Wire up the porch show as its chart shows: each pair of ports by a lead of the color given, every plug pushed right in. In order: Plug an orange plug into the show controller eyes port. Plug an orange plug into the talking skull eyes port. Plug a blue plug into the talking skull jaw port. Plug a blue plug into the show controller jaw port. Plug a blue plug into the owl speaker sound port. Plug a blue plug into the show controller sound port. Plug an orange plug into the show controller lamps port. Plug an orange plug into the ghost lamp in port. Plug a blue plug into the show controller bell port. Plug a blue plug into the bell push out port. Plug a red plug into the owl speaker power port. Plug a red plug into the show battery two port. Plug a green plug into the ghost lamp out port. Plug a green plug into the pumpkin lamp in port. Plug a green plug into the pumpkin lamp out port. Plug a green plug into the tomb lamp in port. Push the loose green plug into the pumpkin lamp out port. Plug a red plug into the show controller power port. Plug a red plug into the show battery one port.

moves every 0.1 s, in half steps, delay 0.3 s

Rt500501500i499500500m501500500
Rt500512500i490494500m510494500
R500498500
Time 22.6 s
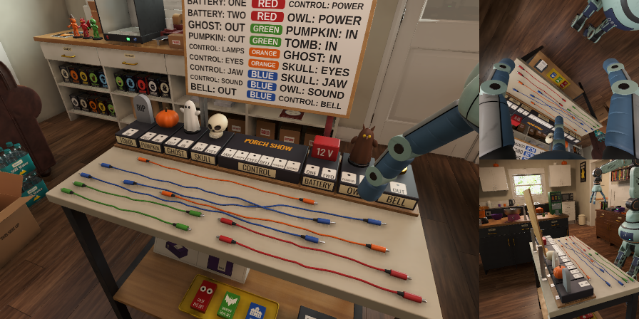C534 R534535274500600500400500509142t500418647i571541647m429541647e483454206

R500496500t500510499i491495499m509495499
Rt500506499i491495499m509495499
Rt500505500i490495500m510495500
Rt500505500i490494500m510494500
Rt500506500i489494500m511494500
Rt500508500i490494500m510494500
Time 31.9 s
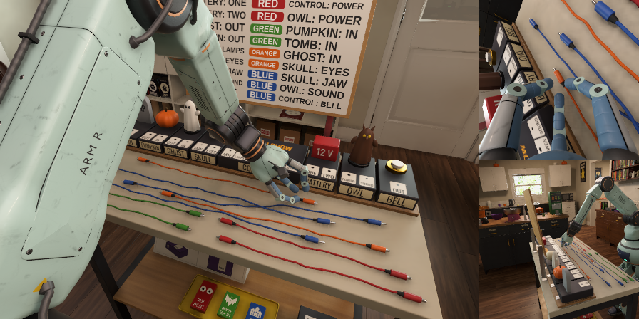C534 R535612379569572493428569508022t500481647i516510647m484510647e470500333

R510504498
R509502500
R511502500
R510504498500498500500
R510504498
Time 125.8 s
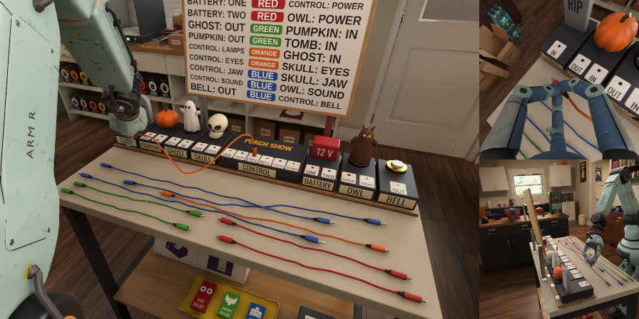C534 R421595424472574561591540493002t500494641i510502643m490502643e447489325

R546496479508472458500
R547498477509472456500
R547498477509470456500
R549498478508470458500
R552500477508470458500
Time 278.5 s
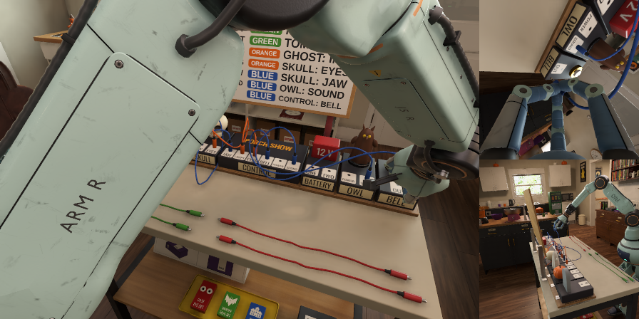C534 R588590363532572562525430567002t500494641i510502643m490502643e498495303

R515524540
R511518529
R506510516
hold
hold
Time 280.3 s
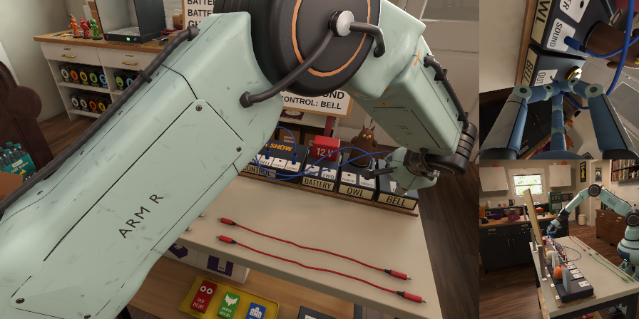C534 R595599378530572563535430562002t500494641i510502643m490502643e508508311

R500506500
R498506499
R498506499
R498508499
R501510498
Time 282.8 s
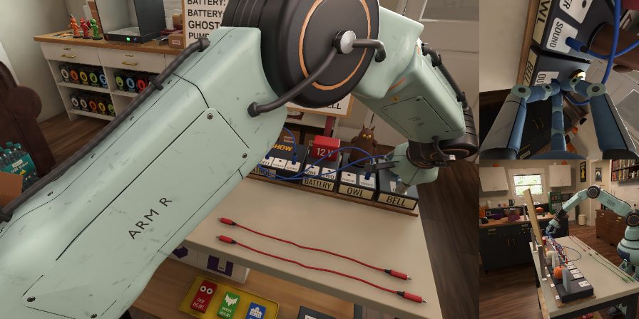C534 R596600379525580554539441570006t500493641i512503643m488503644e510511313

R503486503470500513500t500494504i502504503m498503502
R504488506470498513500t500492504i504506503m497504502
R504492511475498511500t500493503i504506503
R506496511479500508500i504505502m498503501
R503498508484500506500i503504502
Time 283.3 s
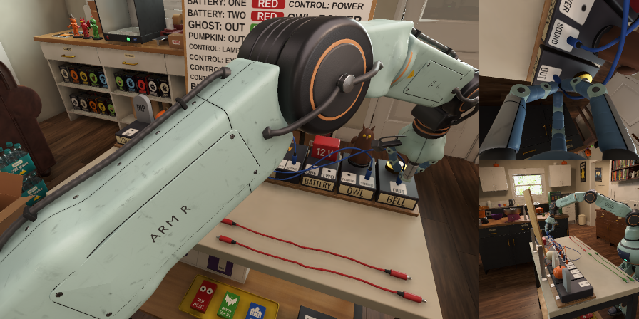C534 R596596380514595529544468584011t500488644i513505645m487506645e513520318

R500500504t500499501i502503501m499501501
Rt500499501
R497498501500500500500
Ri500501500
Ri500500499
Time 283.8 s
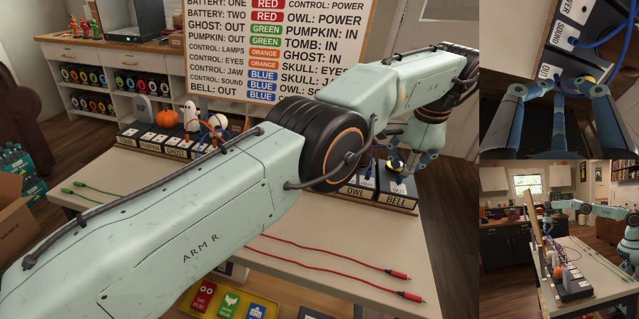C534 R597595381508599515545483587021t500482646i517511648m484509646e520543324

hold
Ri500499500
hold
hold
Ri499500500
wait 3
Ri500500499
hold
hold
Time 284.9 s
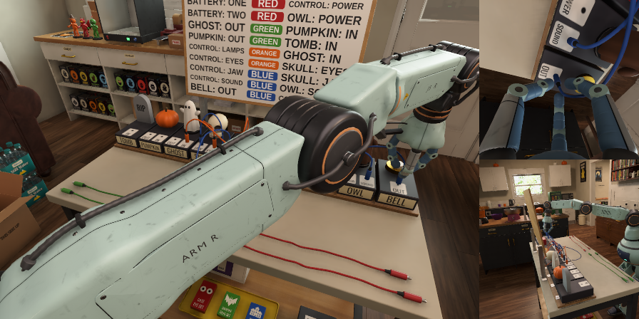C534 R597595381508599515545483587020t500482647i516509646m484509647e520543324

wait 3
Ri501500501
hold
R500502500
R499506502t500504500i497499500m503498500
R498506504t500506500i495498500m504498500
Rt500506500i495498500m504498500
R500502500t500506500i495497500m505497500
R501504498t500506500i495497500m505497500
R502504496t500506500i495497500m505497500
Rt500500499i495497499m500500499
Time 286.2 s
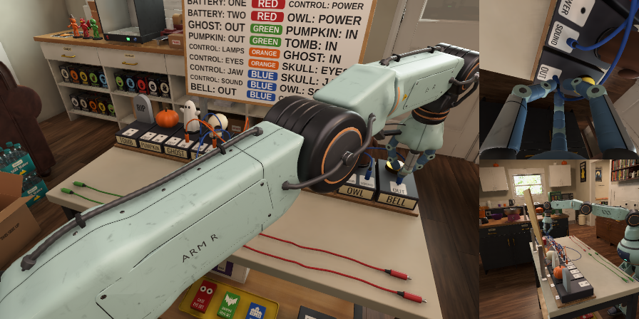C534 R597596382508599515545483587012t500487647i513507647m487507647e520543324

R501506498i494497499
R501512498t500505498i496498498m505496498
R502514496t500509497i493496496m510494496
R502516496t500511496i490494493m514492493
R501520498t500510495i489494493m514491492
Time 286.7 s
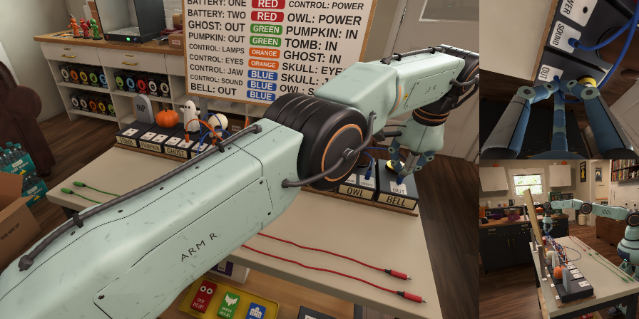C534 R597597381508599515545483587004t500491647i507504647m489507647e520542324

R499522497m514490492
R499526497
R501528498
R501528498
hold
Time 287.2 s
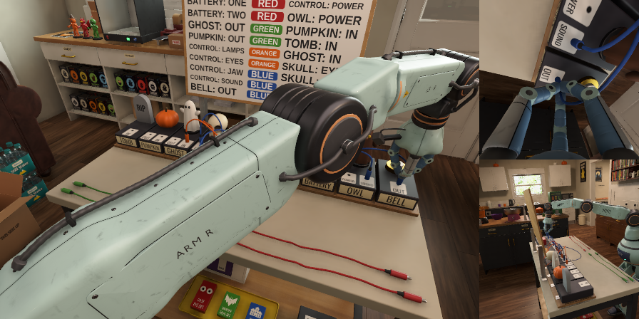C534 R597598380508598516545482587001t500495646i506504646m490508648e519538323

hold
R501514498t500507497i490494494m512490493
R500506500t500500498i497498496m506493495
R500500500t500491500i505503499m497498498
R500494500t500487501i509505500m493501499
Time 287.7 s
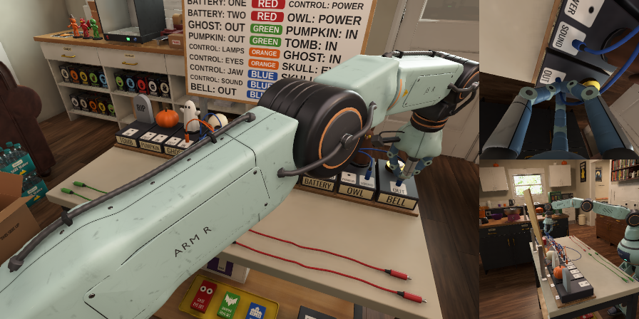C534 R596599380509598516545482587001t500495646i506504646m491509648e518537323

R497488492t500487501i509506501m492502500
R492484483t500494501i508505502
R485478469i506504501m498501500
R477476457i502501500
R472466449i499499500
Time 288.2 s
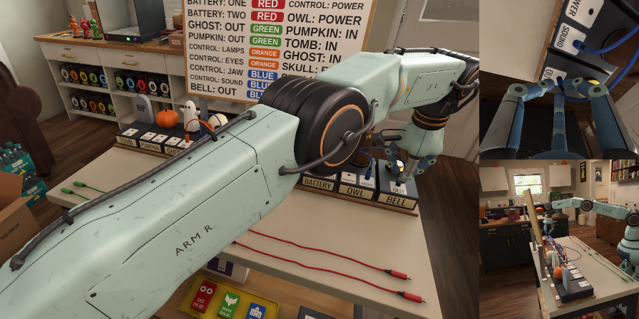C534 R596597379508599515545483587020t500481646i515509646m484509646e518536323

R470456443
R473450447496496498500i498499500
R477452453492490499500
R481462459485478495500
R481474463475466491500
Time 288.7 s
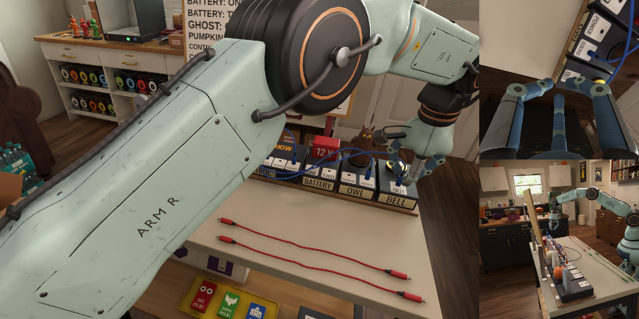C534 R589588366508598515545482588023t500481647i517510647m483510646e510514316

R478486466471460492500
R475496463469460491500
R473504462470460489500
R472508464470460489500
R472512464472460490500
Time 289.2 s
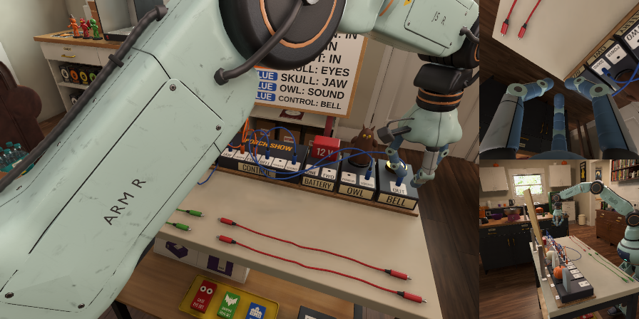C534 R583581355513599500518498598022t500481647i516510647m483510646e502503313

R474516465472460490500
R472516464470460489500
R472516464470460489500
R474520465472460490500
R475526467473460488500
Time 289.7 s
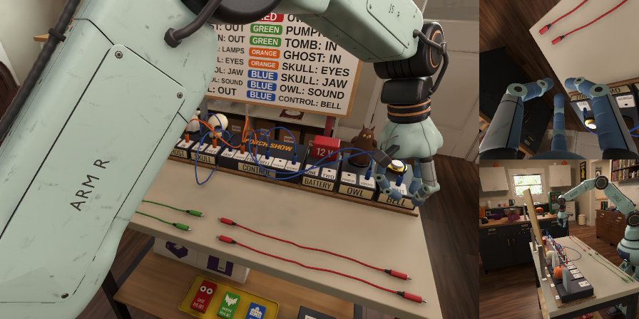C534 R576584344527594480481525595022t500481647i516510647m483510646e492495312

R476530470471460487500
R479536473470460489500
R485542480472460490500
R489546486472460490500
R490548489472460490500
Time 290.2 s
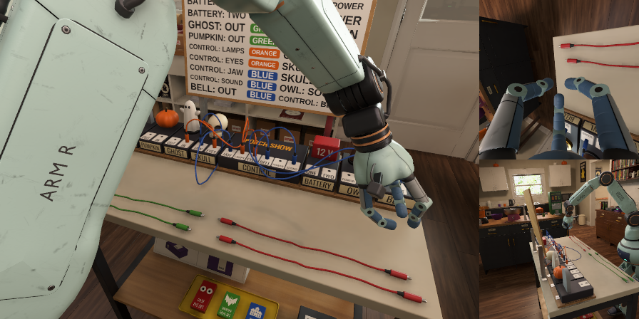C534 R570590334546583470453552571022t500481647i516510647m483510646e483489311

R492548492474462489500
R495550496478468490500
R495550496484476493500
R497544497491486496500
R497536497
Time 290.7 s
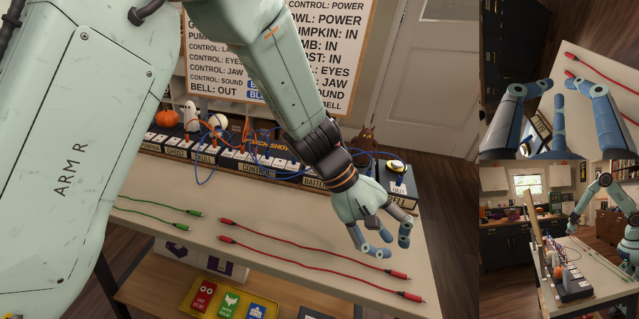C534 R567603331565570471439571534022t500481647i516510647m483510646e483491315

R499520497
hold
hold
R500500500
hold
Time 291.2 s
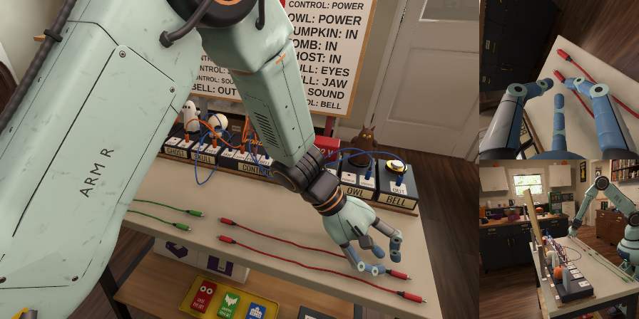C534 R567612330569567472438574525022t500481647i516510647m483510646e487497319

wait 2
R503500499
R506502496
R509504495
R509504495
R509502495
R511502496
R511504496
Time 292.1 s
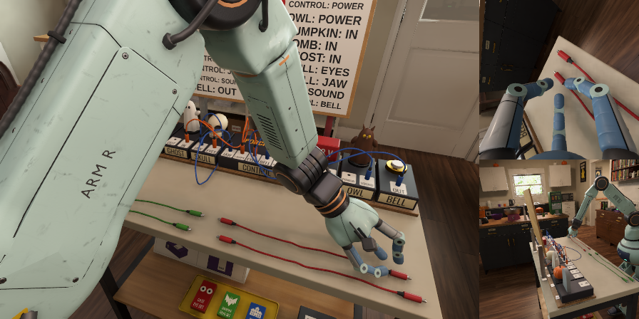C534 R568612330569567472438574525022t500481647i516510647m483510646e488497319

R509504495
R509502495
R511502496
R511504496
R509506495
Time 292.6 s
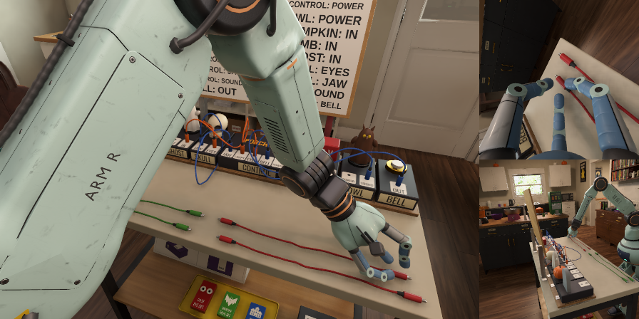C534 R571613328569567472438574525022t500481647i516510647m483510646e489498319

R506508496
R503508497
R503510499
R503512499
R500510500
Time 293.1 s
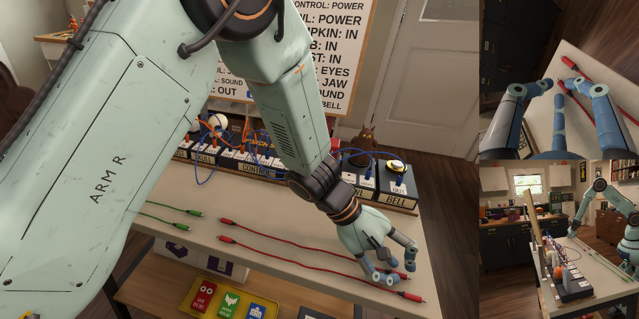C534 R573615327569567472438574525022t500481647i516510647m483510646e491499319

R500510500
R500514500
R500498500m500502501
Ri501505502m500504502
Ri501504501
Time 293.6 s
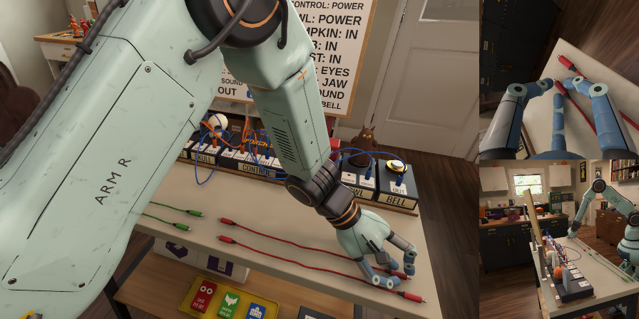C534 R573617327569567472438574525020t500481647i516506646m483507645e493501320

Ri501502501
hold
Rm500501500
Rt500503499i498500499m503499499
Rt500506498i493497497m508496497
R500504500t500510496i487493494m513493494
R500506500t500515493i482490489m518490489
R500506500t500511494i485492490
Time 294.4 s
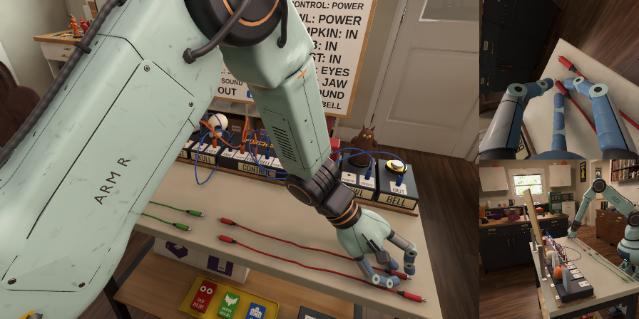C534 R573616327569567472438574525020t500482647i516508646m484509646e492500320

R500506500t500508495i482493489m518493489
R500506500i482493489m519493488
hold
Rt500507496m518495489
Ri482495489
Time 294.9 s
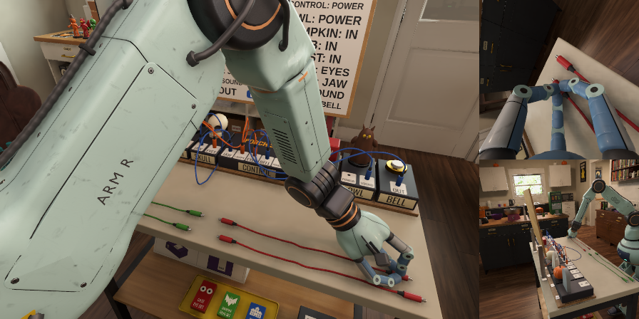C534 R573618327569567472438574525002t500494641i510502643m490502643e493501320

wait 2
R500486504504502502500
R499464508509506504500
R499450508522516510500
R499446508533526515500
R500444509541530516500m519495489
